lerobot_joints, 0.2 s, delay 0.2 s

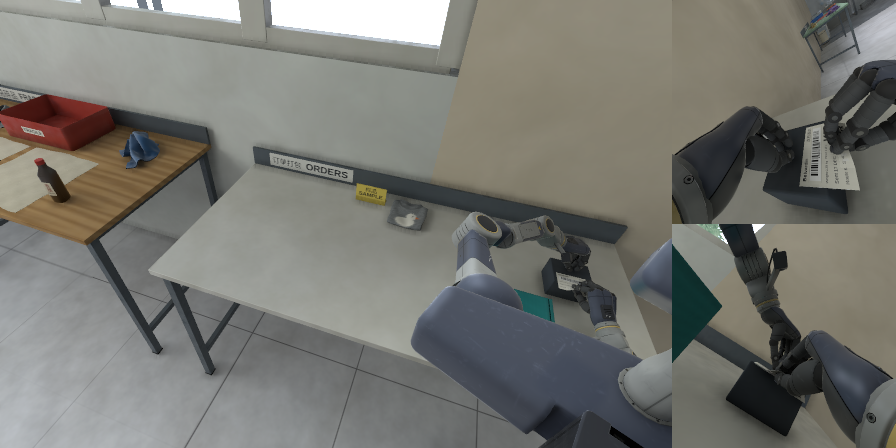R joints -2 28 -20 56 142 -27 -131, 666 49 84, 70 57 -44, 34 27 90, 0, tips 14 40 124, 19 50 125, 4 50 125, -12 44 120, -27 49 109. L joints 19 84 -109 37 -27 32 120, 741 83 96, 21 -27 -94, -69 64 -34, 3, tips 15 -38 125, 21 -56 126, 4 -56 125, -13 -56 122, -27 -59 109. Torso joints 544. Base. Camera -363 179 923, 57 48 -66, 67 -74 4
{"right_j1.pos": -2.1, "right_j2.pos": 28.3, "right_j3.pos": -20.3, "right_j4.pos": 56.3, "right_j5.pos": 141.6, "right_j6.pos": -26.7, "right_j7.pos": -131.2, "right_grip.pos": 0, "right_thumb_x.pos": 14.1, "right_thumb_y.pos": 39.8, "right_thumb_z.pos": 124.3, "right_index_x.pos": 18.7, "right_index_y.pos": 50.2, "right_index_z.pos": 125.4, "right_middle_x.pos": 3.7, "right_middle_y.pos": 49.7, "right_middle_z.pos": 124.8, "right_ring_x.pos": -12.0, "right_ring_y.pos": 43.8, "right_ring_z.pos": 119.8, "right_little_x.pos": -27.2, "right_little_y.pos": 48.9, "right_little_z.pos": 109.4, "left_j1.pos": 18.9, "left_j2.pos": 84.1, "left_j3.pos": -108.6, "left_j4.pos": 36.6, "left_j5.pos": -27.2, "left_j6.pos": 31.5, "left_j7.pos": 120.0, "left_grip.pos": 3, "left_thumb_x.pos": 15.2, "left_thumb_y.pos": -38.0, "left_thumb_z.pos": 124.7, "left_index_x.pos": 21.2, "left_index_y.pos": -55.9, "left_index_z.pos": 125.7, "left_middle_x.pos": 4.0, "left_middle_y.pos": -55.9, "left_middle_z.pos": 125.1, "left_ring_x.pos": -12.7, "left_ring_y.pos": -56.5, "left_ring_z.pos": 121.6, "left_little_x.pos": -27.3, "left_little_y.pos": -58.6, "left_little_z.pos": 109.0, "t1.pos": 543.8, "forward.pos": 0.0, "left.pos": 0.0, "turn_left.pos": 0.0}

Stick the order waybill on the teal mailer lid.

{"right_j1.pos": -1.9, "right_j2.pos": 28.1, "right_j3.pos": -20.5, "right_j4.pos": 56.8, "right_j5.pos": 141.4, "right_j6.pos": -26.6, "right_j7.pos": -131.0, "right_grip.pos": 0, "right_thumb_x.pos": 17.0, "right_thumb_y.pos": 61.6, "right_thumb_z.pos": 114.9, "right_index_x.pos": 19.3, "right_index_y.pos": 37.2, "right_index_z.pos": 120.4, "right_middle_x.pos": 4.4, "right_middle_y.pos": 46.1, "right_middle_z.pos": 123.2, "right_ring_x.pos": -11.9, "right_ring_y.pos": 44.3, "right_ring_z.pos": 120.5, "right_little_x.pos": -27.2, "right_little_y.pos": 48.8, "right_little_z.pos": 109.4, "left_j1.pos": 19.0, "left_j2.pos": 84.5, "left_j3.pos": -108.8, "left_j4.pos": 37.0, "left_j5.pos": -27.2, "left_j6.pos": 31.4, "left_j7.pos": 120.4, "left_grip.pos": 4, "left_thumb_x.pos": 15.4, "left_thumb_y.pos": -38.0, "left_thumb_z.pos": 124.8, "left_index_x.pos": 21.2, "left_index_y.pos": -55.5, "left_index_z.pos": 125.5, "left_middle_x.pos": 4.1, "left_middle_y.pos": -56.4, "left_middle_z.pos": 124.2, "left_ring_x.pos": -12.7, "left_ring_y.pos": -56.7, "left_ring_z.pos": 121.6, "left_little_x.pos": -27.4, "left_little_y.pos": -58.7, "left_little_z.pos": 109.0, "t1.pos": 543.8, "forward.pos": 0.1, "left.pos": 0.0, "turn_left.pos": 0.0}
